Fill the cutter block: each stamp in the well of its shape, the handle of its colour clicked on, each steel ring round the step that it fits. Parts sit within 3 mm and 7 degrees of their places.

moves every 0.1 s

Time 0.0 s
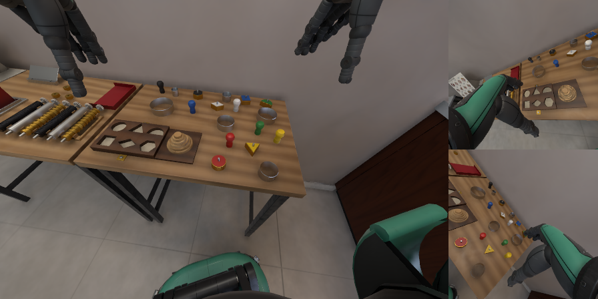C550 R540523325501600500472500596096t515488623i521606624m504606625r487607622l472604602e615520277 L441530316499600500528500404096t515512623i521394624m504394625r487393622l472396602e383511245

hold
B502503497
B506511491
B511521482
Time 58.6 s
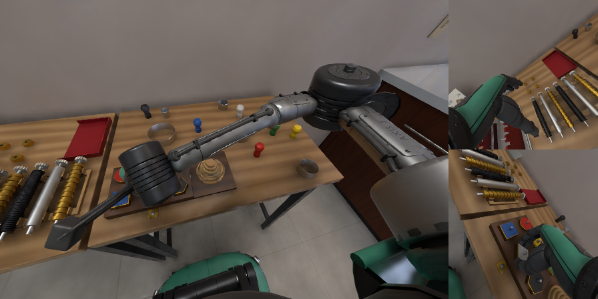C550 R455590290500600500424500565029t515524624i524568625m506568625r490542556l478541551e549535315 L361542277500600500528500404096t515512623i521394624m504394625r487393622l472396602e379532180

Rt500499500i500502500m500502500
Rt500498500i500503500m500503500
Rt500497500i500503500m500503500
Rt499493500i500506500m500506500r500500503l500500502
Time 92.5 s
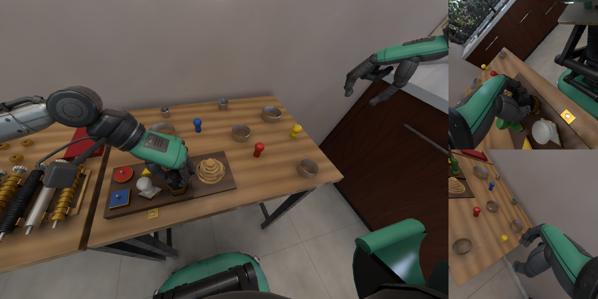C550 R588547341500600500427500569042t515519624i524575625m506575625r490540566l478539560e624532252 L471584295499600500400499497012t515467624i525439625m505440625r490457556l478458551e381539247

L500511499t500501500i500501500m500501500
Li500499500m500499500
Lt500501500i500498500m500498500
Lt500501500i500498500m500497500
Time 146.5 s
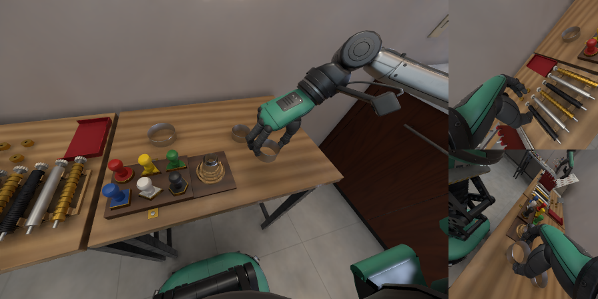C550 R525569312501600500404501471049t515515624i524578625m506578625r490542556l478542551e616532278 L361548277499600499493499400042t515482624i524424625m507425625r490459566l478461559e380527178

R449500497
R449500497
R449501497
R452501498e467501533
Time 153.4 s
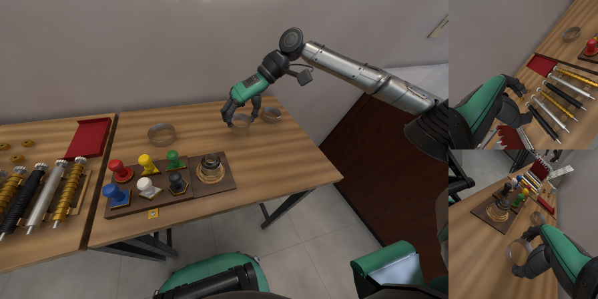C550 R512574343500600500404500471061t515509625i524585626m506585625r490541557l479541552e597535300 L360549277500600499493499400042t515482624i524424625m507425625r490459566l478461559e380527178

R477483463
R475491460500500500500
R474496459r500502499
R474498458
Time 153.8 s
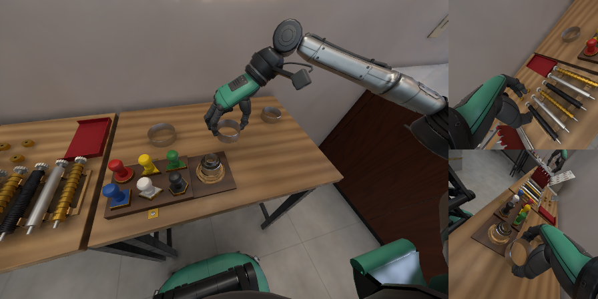C550 R502569326500600501404501471061t515509625i524585626m506585625r490542557l478542551e597534299 L360549277500600499493499400042t515482624i524424625m507425625r490459566l478461559e380527178

R474499458e495496504
R475502460e494496505
R484511473
R494519488
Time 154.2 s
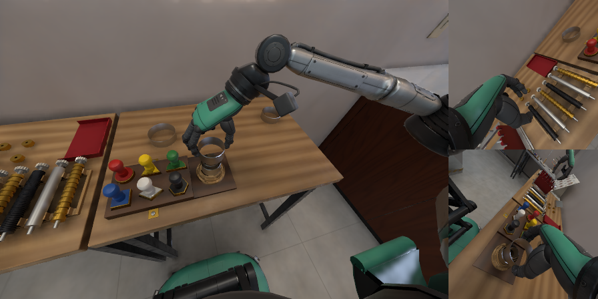C550 R492571311500600501404501471061t515509625i524585626m506585625r490543556l478542551e595534301 L361549277500600499493499400042t515482624i524424625m507425625r490459566l478461559e380527179

R499515497
hold
hold
R500500500
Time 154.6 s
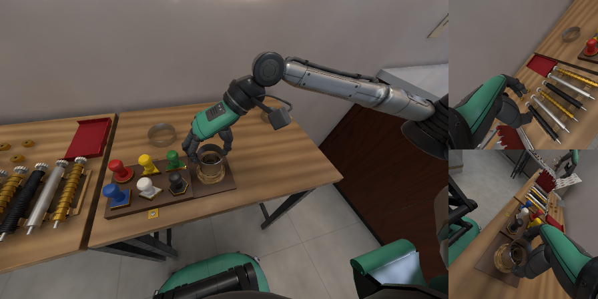C550 R492575310500600501404500471061t515509625i524585626m506585625r490543556l478542551e595535301 L360549277500600499493499400042t515482624i524424625m507425625r490459566l478461559e380527178

hold
R501504500
R501508500
R501513500
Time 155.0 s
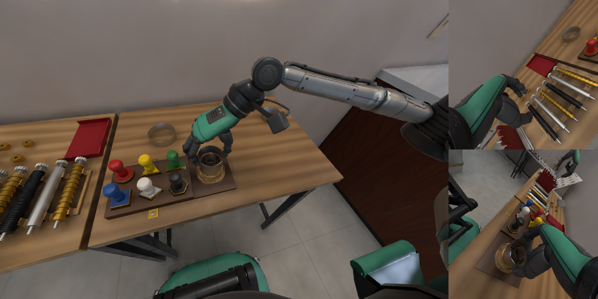C550 R492578310500600501404500471061t515509625i524585626m506585625r490543556l478542551e595536301 L360549277500600499493499400042t515482624i524424625m507425625r490459566l478461559e380527178

R501516500
R500515500
R500513500
R500510500
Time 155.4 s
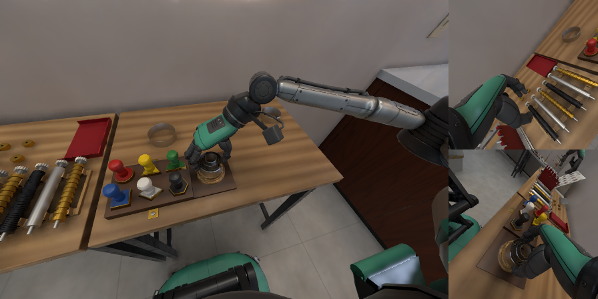C550 R492584310500600500404500471061t515509625i524585626m506585625r490543556l478542551e596538300 L360549277500600499493499400042t515482624i524424625m507425625r490459566l478461559e380527178

R500507500
R500505500
R500504500
hold
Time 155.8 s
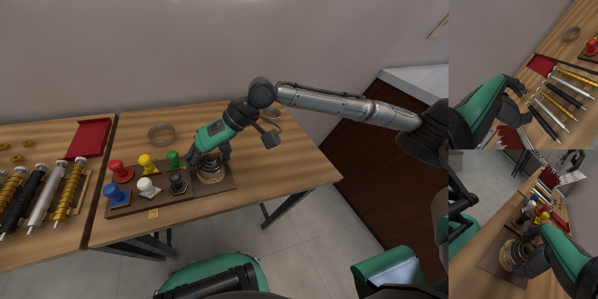C550 R492586310500600501404500471061t515509625i524585626m506585625r490543556l478542551e596540300 L360549277500600499493499400042t515482624i524424625m507425625r490459566l478461559e380527178

R501501500
Rt502515498
hold
Rt502511500i499494500m500495500
R500500499t500504500i500498500m500498500
Rt499500500i500501500m500501500
R500500500t500499500
Rt500498500i500502500m500502500
Rt500498500i500502500m500502500
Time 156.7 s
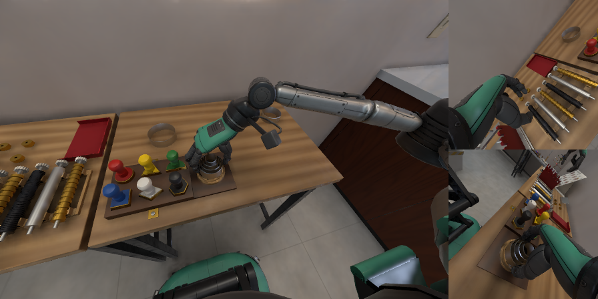C550 R492586310500600501404500471065t515507624i524587626m506587625r490543556l478542551e596540300 L360549277500600499493499400042t515482624i524424625m507425625r490459566l478461559e380527178

Rt500494500i500506500m500506500r500499501l500499501
Ri500504500m500505500r500500503
Rr500499504l500499504
R500491500r500497504
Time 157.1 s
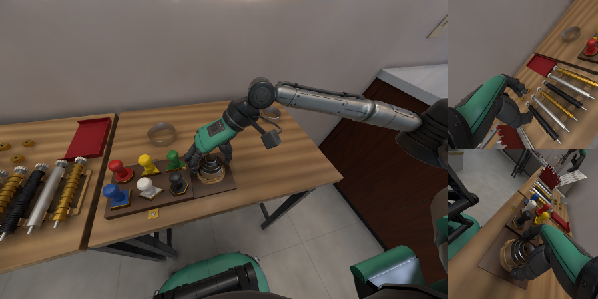C550 R492586310500600501404500471075t515502624i524592626m506592625r490542559l478541552e596540300 L360549277500600499493499400042t515482624i524424625m507425625r490459566l478461559e380527178

R500476500r500498505l501499506e500489502
R504468504t500495500i500506500m500505500r500499505l500500503
R511470513500501500500t500492500i500509500m500508500l500500503
R520479524500503500500m500507500r500500502
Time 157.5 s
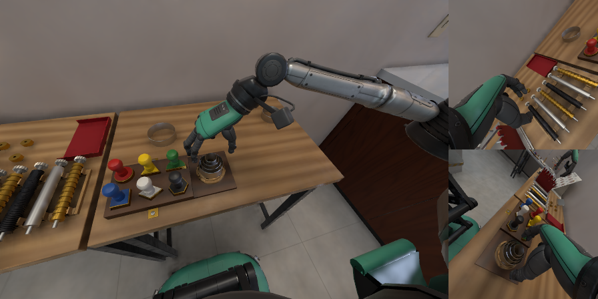C550 R495574312500600501404500472086t515497624i524598626m506597625r490540565l478540558e597535300 L361548276500600499493499400042t515482624i524424625m507425625r490459566l478461559e380527178

R528491533500504500500
R533498538500504500500r500500501
R534500540499504500500l501499501
R533500540500504500500
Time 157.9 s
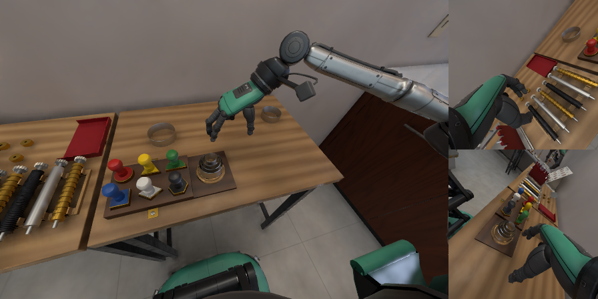C550 R507572328499600500402499478093t515493624i524601626m506600625r490540566l478540559e602535295 L361548276500600499493499400042t515482624i524424625m507425625r490459566l478461559e380527178

R533500539500504499500e504497496
R533500539500504499500e502496498
R533499540500505500500
R533500540500505500500
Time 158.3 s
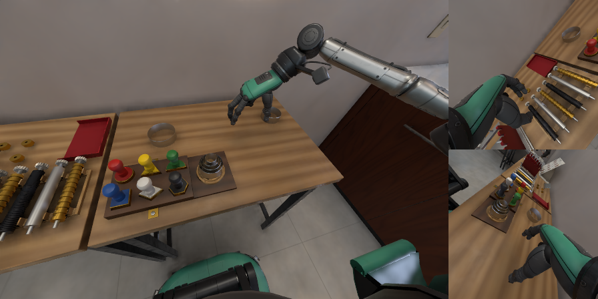C550 R521572346499600500401499484093t515493624i524601626m506600625r490540566l479539559e603534294 L361548277500600499493499400042t515482624i524424625m507425625r490459566l478461559e380527178

R533500540501504499500
R533500539501504499500
R533500539500504499500
R533502539500504499500
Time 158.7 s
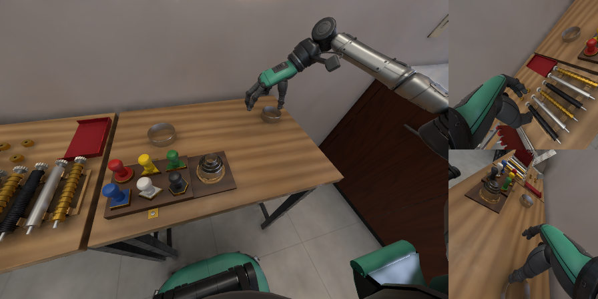C550 R536572363500600499400500490093t515493624i524601626m506600625r490540566l479539559e599535298 L361548277500600499493499400042t515482624i524424625m507425625r490459566l478461559e380527178

R533504539501504499500e484496513
R529508534501504500500
R522513526501503500500
R513514516500502499500
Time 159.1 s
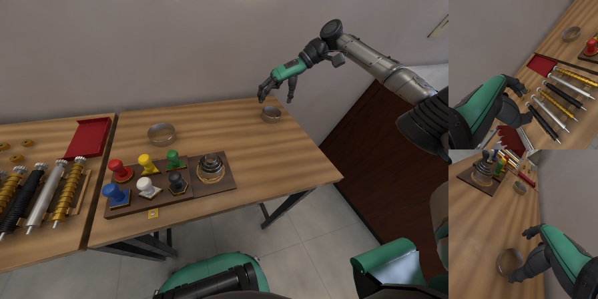C550 R548576378499600500400499496093t515493624i524601626m506600625r490540566l479539559e592535303 L361548277500600499493499400042t515482624i524424625m507425625r490459566l478461559e380527178

R505507507
hold
hold
R500510499
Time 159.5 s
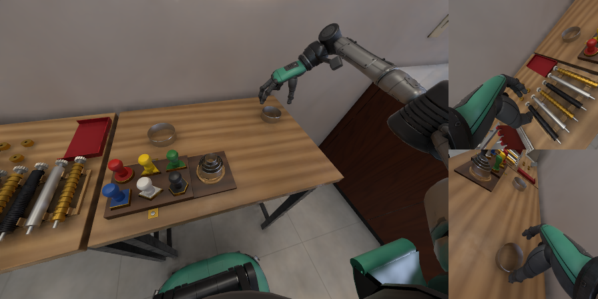C550 R549578380500600499400500497093t515493624i524601626m506600625r490540566l479539559e590535304 L361548277500600499493499400042t515482624i524424625m507425625r490459566l478461559e380527178

R500522499501500500500
R500527500
R500525500t500503500i500498500m500498500
R500519500t500509500i500492500m500492500
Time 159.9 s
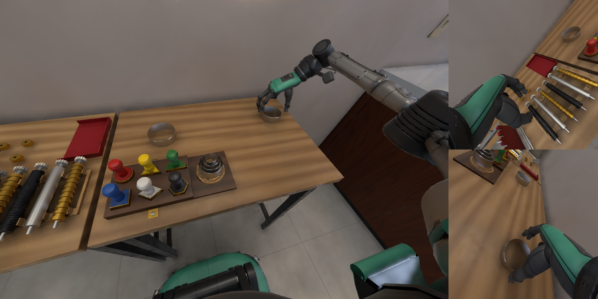C550 R549588380500600500400500497091t515494624i524600626m506600625r490540566l479539559e591539303 L361548277500600499493499400042t515482624i524424625m507425625r490459566l478461559e380527178

R500511499t500512500i500489500m500488500
R500505500t500507500i500493500m500495500
R500501500t500504500i500499500m500499500r500500499
Rt500510501i500499501m500497500r500500497l500500498
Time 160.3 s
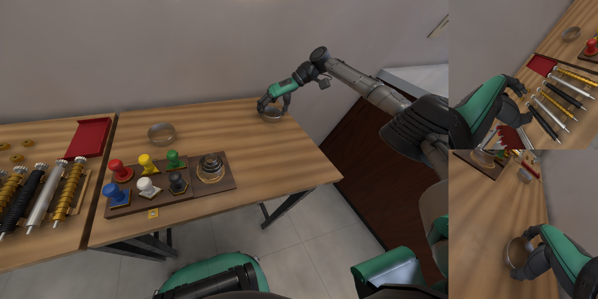C550 R549591380500600500400500497076t515502624i524592626m506593625r490540566l479539559e590540304 L361548277500600499493499400042t515482624i524424625m507425625r490459566l478461559e380527178

Rt501515501i500495501m500494500l501500497
Rm500493500r500500497
Rt500513500i499493500m500491499r500500497l501501497
R500498500r500500497
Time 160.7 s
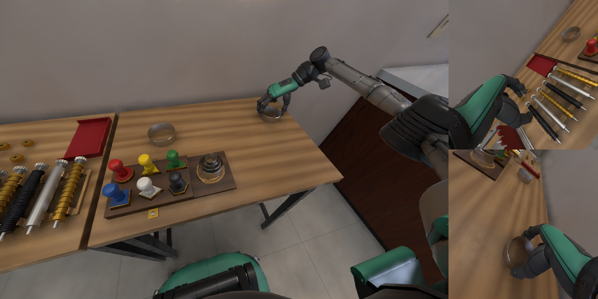C550 R549591380500600500400500497073t515504625i524592626m506593625r490540562l479539556e590540303 L361548277500600499493499400042t515482624i524424625m507425625r490459566l478461559e380527178

R499486499i499493500r500500497l500500498
R497472497m500492500r500500497l500500498
R491461489500499500500e510484495
R484458480500498500500m500493500r500501498l500501498
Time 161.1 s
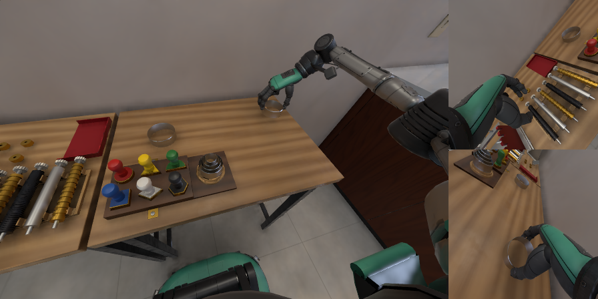C550 R547581377500600500400500496073t515504625i524591626m506592625r490540559l479540553e593536302 L361548276500600499493499400042t515482624i524424625m507425625r490459566l478461559e380527178

R476464471500497500500
R470474465500496500500
R467485461499496500500r500501499l500501499
R466493459499496501500
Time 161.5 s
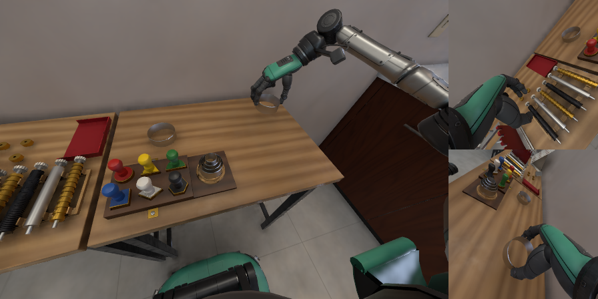C550 R536569363501600501400501491073t515504625i524591626m506592625r490541557l478541552e600533297 L361548276500600499493499400042t515482624i524424625m507425625r490459566l478461559e380527178

R465498458499496501500
R464499457499495501500r499501499e506498494
R464500457499495500500e504497496
R464500458500495500500e501498499
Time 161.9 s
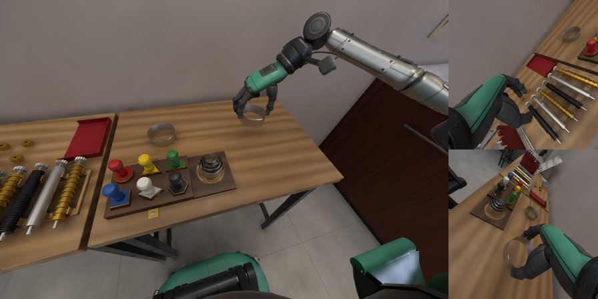C550 R520569344501600501401501484073t515504625i524591626m506592625r490542556l478542551e603533295 L360548277500600499493499400042t515482624i524424625m507425625r490459566l478461559e380527178

R464501458499496501500
R465500458499496501500
R465500458500495500500
R465499458500495500500
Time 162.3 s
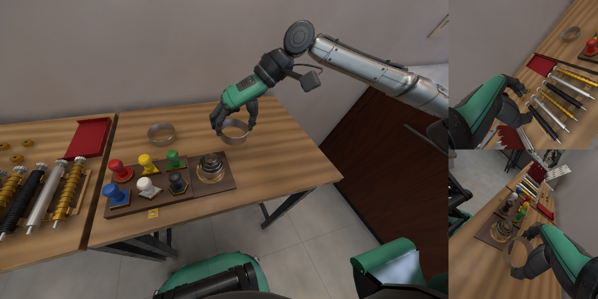C550 R505569326501600501403501478073t515504625i524591626m506592625r490542556l478542551e601533296 L361548277500600499493499400042t515482624i524424625m507425625r490459566l478461559e380527178

R465499458499495501500e488498511
R467503461499496501500
R479515474500497500500
R492526489
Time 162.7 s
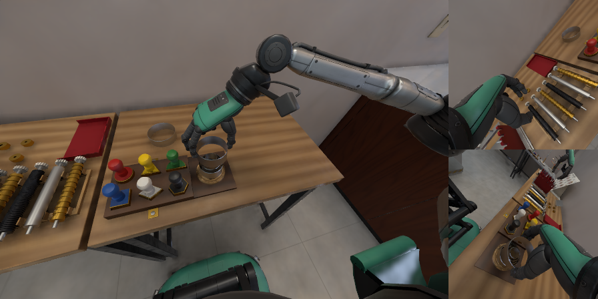C550 R493571310501600501404501472073t515504625i524591626m506592625r490542556l478542551e595534301 L361548277500600499493499400042t515482624i524424625m507425625r490459566l478461559e380527178

R499520498
hold
hold
hold
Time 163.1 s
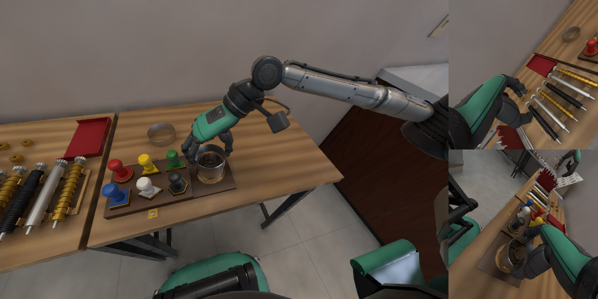C550 R492577309500600500404501471073t515504625i524591626m506592625r490542556l478542551e595536301 L361548276500600499493499400042t515482624i524424625m507425625r490459566l478461559e380527178

R500503500
R501507500
R501512500
R500515500
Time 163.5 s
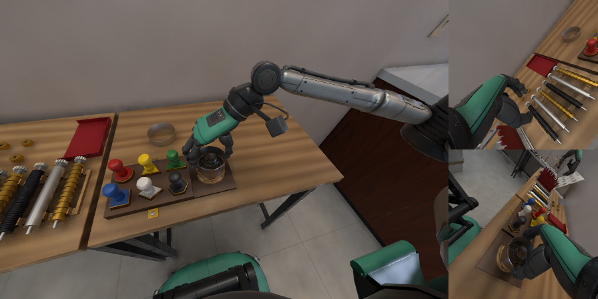C550 R492580309501600501404501471073t515504625i524591626m506592625r490542556l478542551e596537300 L361548276500600499493499400042t515482624i524424625m507425625r490459566l478461559e380527178

R500515500
R500513500
R500510500
R500507500
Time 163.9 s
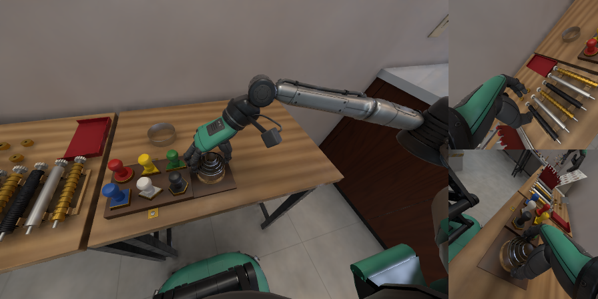C550 R492585309500600500404500471073t515504625i524591626m506592625r490542556l478542551e596539300 L361548276500600499493499400042t515482624i524424625m507425625r490459566l478461559e380527178

R500505500
R500504500
hold
hold
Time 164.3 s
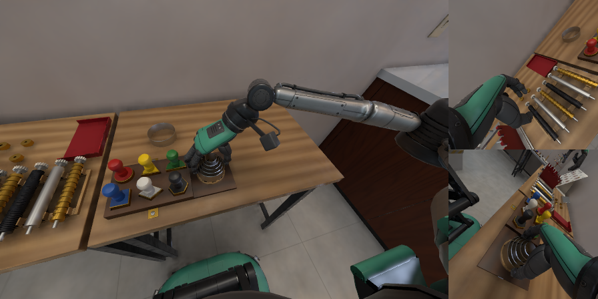C550 R492587310500600501404501471074t515503625i523591626m506592625r490542556l478542551e596540300 L361548277500600499493499400042t515482624i524424625m507425625r490459566l478461559e380527178

Rt501510500i499496500m500494500r500501500
Rt500503500i500499500m500498500
Rt500499500i500501500m500501500r500499500
Rt500499500i500501500m500502500r500499500
Rt500499500i500502500m500502500
Rt500498500i500503500m500502500
Rt500494500i500506500m500505500r500500501l500499501
R500499500t500493500m500506500r500499502l500499504
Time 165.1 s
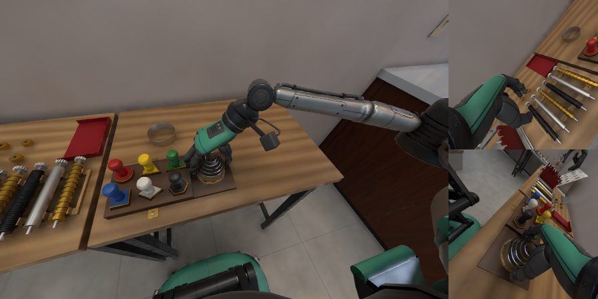C550 R492587310500600500404500471085t515497625i524598626m506597625r490541557l478541552e596540300 L361548276500600499493499400042t515482624i524424625m507425625r490459566l478461559e380527178

Ri500503500r500499506l500499503
Ri500501500r500499504l501499506
R500492500r500500503l501499504
R500478500r500500502l501499504e501489501
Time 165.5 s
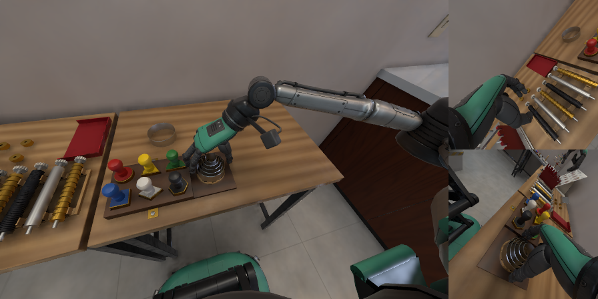C550 R492585309500600500404500471091t515494624i524600626m506600625r490540562l479539558e596539300 L361548276500600499493499400042t515482624i524424625m507425625r490459566l478461559e380527178

R496466503t500495499i500505499m500505500r500500502
R486462511t500494499i500506499m500506500r500500502
R475470520r500500502
R465484528r500500502
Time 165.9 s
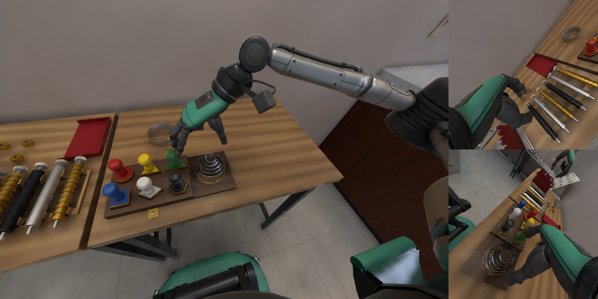C550 R484571316500600500404501471096t515488623i524606624m506606625r490540565l479539559e589534305 L361548277499600499493499400042t515482624i524424625m507425625r490459566l478461559e380527178

R460494532
R459498533e456497518
R459500533e455496515
R459501533e455498511
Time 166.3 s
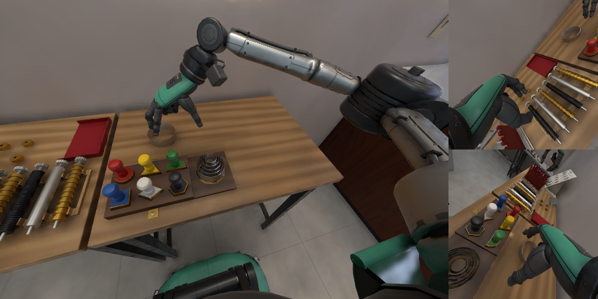C550 R466570330501600500404501471096t515488623i524606624m506606625r490540566l479539559e569533313 L361548277499600499493499400042t515482624i524424625m507425625r490459566l478461559e380527178

R459504533e452501508
R460506533e449501505
R465513529e454504501
R474519521e466508498
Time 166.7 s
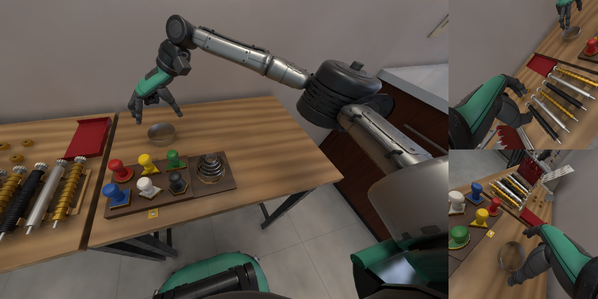C550 R450574342501600499404500471096t515488623i524606624m506606625r490540566l479539559e548534315 L361548277500600499493499400042t515482624i524424625m507425625r490459566l478461559e380527178

R485519513e480507498
R494510506
hold
R501500500
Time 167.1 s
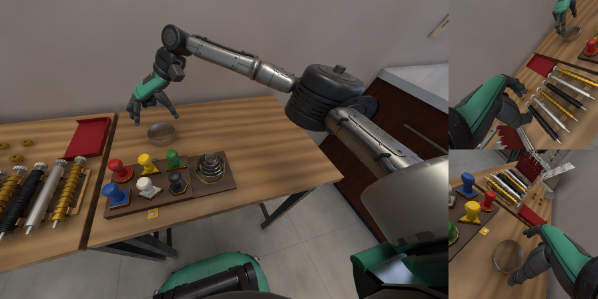C550 R447578345500600500404500471096t515488623i524606624m506606625r490540566l479539559e542535314 L361548276500600499493499400042t515482624i524424625m507425625r490459566l478461559e380527178

hold
hold
R500511500
R500521499
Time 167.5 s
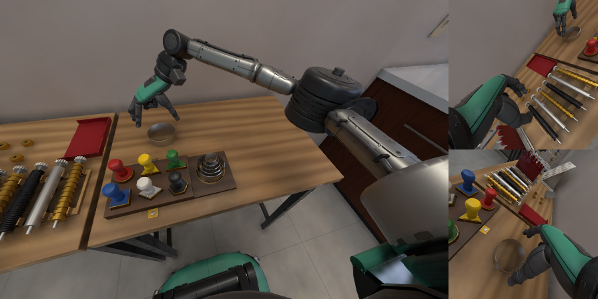C550 R447581345500600500404500471096t515488623i524606624m506606625r490540566l479539559e542536315 L361548276500600499493499400042t515482624i524424625m507425625r490459566l478461559e380527178

R500527499
R500526500t500507501i500497501m500497500
R501520500t500509501i500492501m500492500
R500511499500500501500t500508501i500489501m500488500
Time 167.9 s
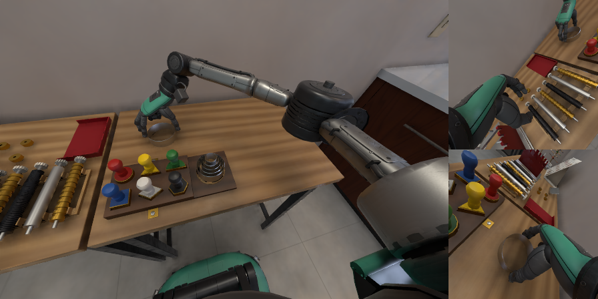C550 R447591345500600500404500471090t515495624i524599626m506600625r490540566l479539559e542542314 L361548276500600499493499400042t515482624i524424625m507425625r490459566l478461559e380527178

R500504500t500506500i500496500m500495500
Rt500501500i500502500m500495500
R500501500t500507501i500498501m500499500
Rt500511502i499492501m500495500r500500497l500500498
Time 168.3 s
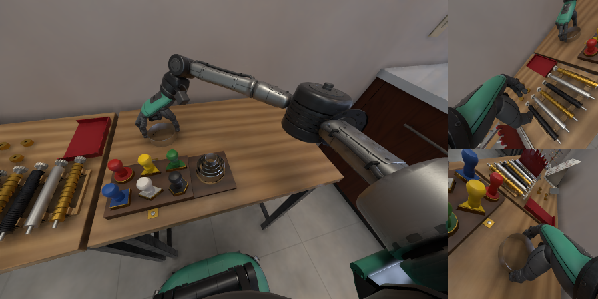C550 R447592345499600500404499471086t515496624i524599626m506597625r490540566l479539559e542543314 L361548276500600499493499400042t515482624i524424625m507425625r490459566l478461559e380527178

Rt500518502i499491501m500493500
Rr500500497l501500497
R501498500m500492500r500500497
R501488499l501501497
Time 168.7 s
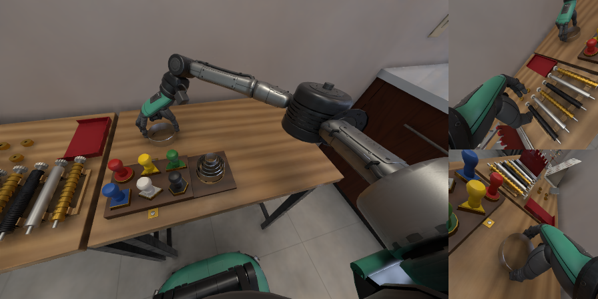C550 R448591345500600500404500471085t515498624i524598625m506596625r490540562l479539556e542542314 L361548276500600499493499400042t515482624i524424625m507425625r490459566l478461559e380527178

R502476498r500500497e504487502
R507464494e510481503
R513458489t501516501i500492501r500501497l500500498e518481503
R522460483e527484503
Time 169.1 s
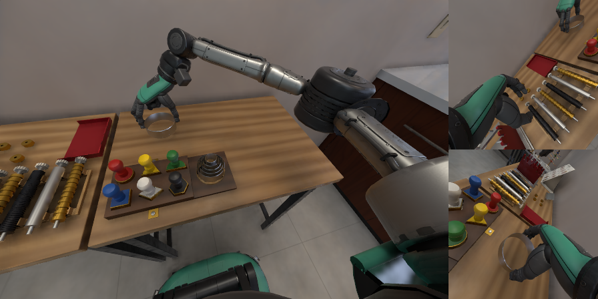C550 R452576341499600500404500471084t515498624i524598625m506596625r490541558l479540553e547536315 L361549277500600499493499400042t515482624i524424625m507425625r490459566l478461559e380527178

R529468478e537488500
R534478474r500501498l500501498e542492497
R538487470e544496494
R539494469e545499491
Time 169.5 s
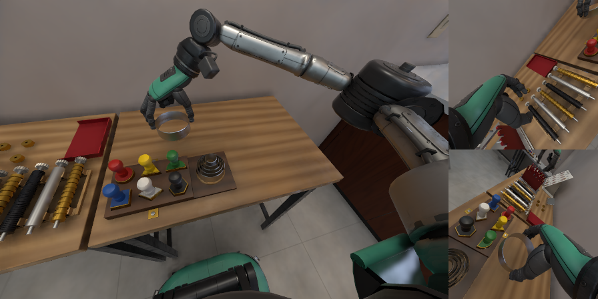C550 R467567330499600501404500471084t515498624i524598625m506596625r490542556l479541551e565532314 L360549277500600499493499400042t515482624i524424625m507425625r490459566l478461559e380527178

R540498469r499502499l500501499
R540500469
R539502469
R537510470
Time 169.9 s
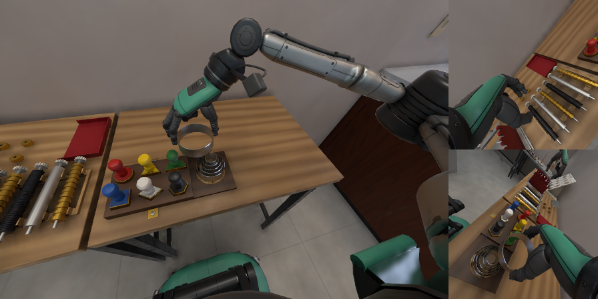C550 R484568317499600501404500472084t515498624i524598625m506596625r490543556l478542551e584533307 L361548277500600499493499400042t515482624i524424625m507425625r490459566l478461559e380527178

R534518473499499499500
R522525483e522505485
R508528493
R501519499
